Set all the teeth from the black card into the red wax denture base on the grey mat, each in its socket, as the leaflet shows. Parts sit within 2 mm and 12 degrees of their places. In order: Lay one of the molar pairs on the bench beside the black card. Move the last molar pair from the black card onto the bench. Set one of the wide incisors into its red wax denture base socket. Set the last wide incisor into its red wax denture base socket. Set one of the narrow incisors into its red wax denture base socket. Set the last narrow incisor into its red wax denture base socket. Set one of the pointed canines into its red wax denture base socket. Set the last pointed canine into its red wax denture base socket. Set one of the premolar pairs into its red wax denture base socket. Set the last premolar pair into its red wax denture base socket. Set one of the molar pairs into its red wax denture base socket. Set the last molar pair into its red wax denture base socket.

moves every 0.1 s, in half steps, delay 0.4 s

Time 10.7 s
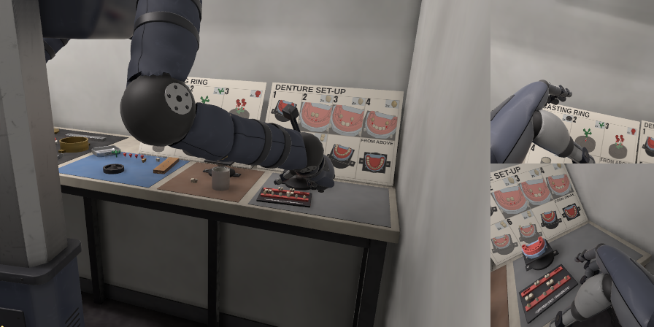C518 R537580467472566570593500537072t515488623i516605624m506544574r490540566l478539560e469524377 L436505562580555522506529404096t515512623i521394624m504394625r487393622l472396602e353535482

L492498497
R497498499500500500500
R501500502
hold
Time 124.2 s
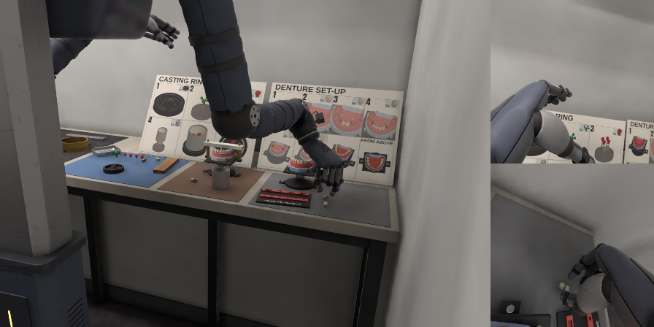C518 R556597491500600499575499434010t515529624i515565625m506543574r490540566l478539559e495538440 L445505564582555517500529404096t515512623i521394624m504394625r487393622l472396602e358535490

hold
Rt500505500i500495500
hold
Rt500505500i500495500
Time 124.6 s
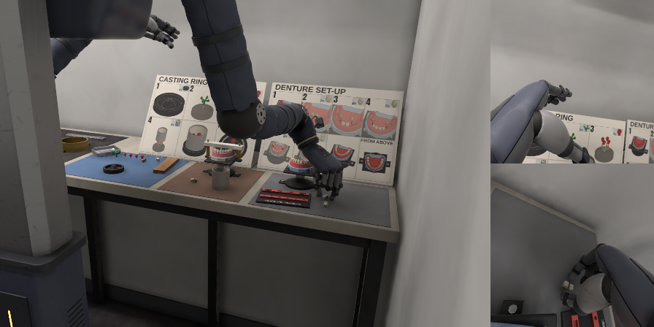C518 R556599492500600499574499433010t515529624i515565625m506543574r490540566l478539559e497538439 L445505564582555517500529404096t515512623i521394624m504394625r487393622l472396602e358535490

Rt500505500i501495500
Rt500504500i501495500
Rt500504500i501495500
Rt500501500i500498500
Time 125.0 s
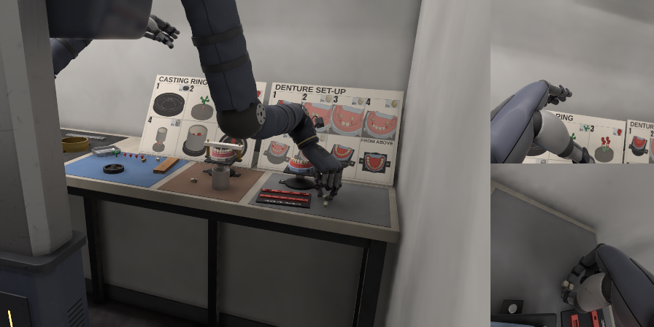C518 R556599492500600499574499433003t515534624i516560626m506543574r490540566l478539559e497538439 L445505564582555517500529404096t515512623i521394624m504394625r487393622l472396602e358535490

Rt500505498i500495498m500500499r500500499
Rt501507497i501492497m500500497r500500497l501500497
Ri501493497
Rt501508498i501492498m500500497r500500497
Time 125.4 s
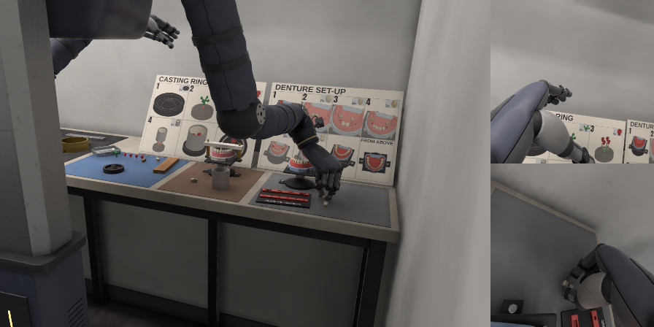C518 R556599492500600499574499433000t515536625i516557626m506543574r490540566l478539559e497538439 L445505564582555517500529404096t515512623i521394624m504394625r487393622l472396602e358535490

Rm500500497r500500497l500500498
Rm500500497l500500498
Rm500500497r500500497l500501498
hold
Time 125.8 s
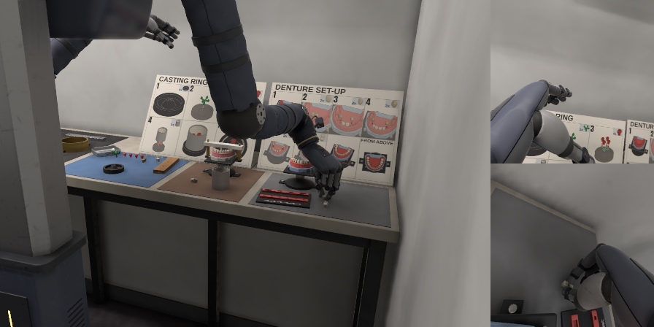C518 R556599492500600499574499433000t515537624i516556625m506543571r490540563l479539557e497538439 L445505564582555517500529404096t515512623i521394624m504394625r487393622l472396602e358535490

Rm500500497r500501498l500501498
R500496500
R500492500
R500490500m500501498r500501499l500501499
R500480500
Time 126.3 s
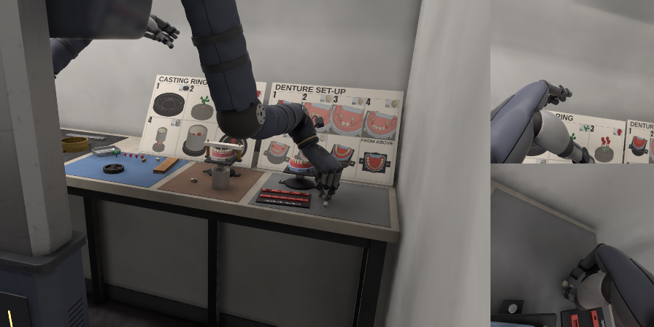C518 R556599492500600499574499433000t515537624i516556626m506544567r490540560l479540554e497538439 L445505564582555517500529404096t515512623i521394624m504394625r487393622l472396602e358535490

R500464500500498500500
R498446510500494500500
R493430525500488500500
R490426542500482500500
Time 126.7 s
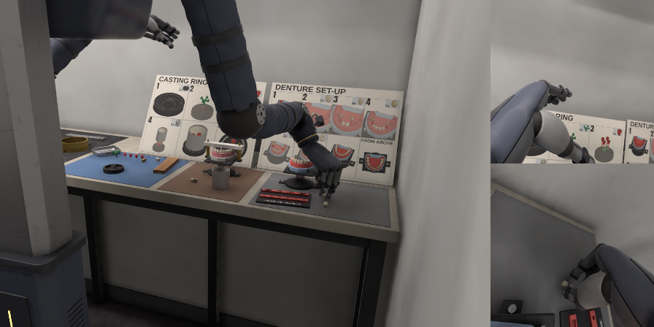C518 R556597492500600499574500433000t515537624i516556626m506544565r490541558l478541552e497538439 L445505564582555517500529404096t515512623i521394624m504394625r487393622l472396602e358535490

R487436558500478500500
R482456574500478500500
R481478581500480500500
R483496571500484500500e508486547
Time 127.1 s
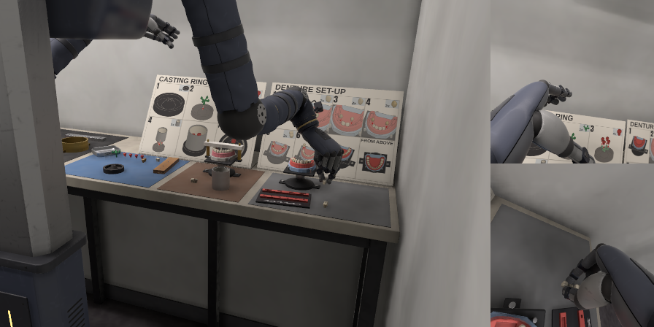C518 R555584495500600500579500438000t515537624i516556626m506545564r490541558l478541552e498537440 L445505564582555517500529404096t515512623i521394624m504394625r487393622l472396602e358535490

R488510551500490500500
R493514529
R497508512
R497502503
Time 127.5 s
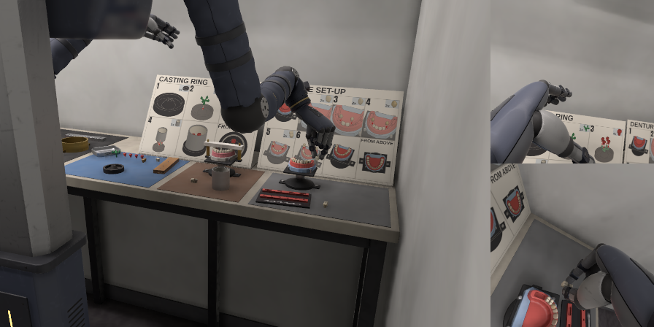C518 R551576513500600500588499453000t515537624i516556626m506545564r490541558l478541552e500535450 L445505564582555517501529404096t515512623i521394624m504394625r487393622l472396602e358535490

R498502501
hold
hold
hold
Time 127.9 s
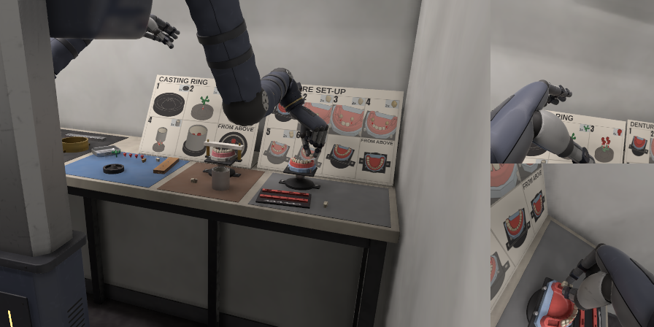C518 R550578517500600500589499454000t515537624i516556626m506545564r490541558l478541552e499534453 L445505564582555517500529404096t515512623i521394624m504394625r487393622l472396602e358535490

R501502497504500494500
R500506496506502489500
R498508496505502491500
R498508501
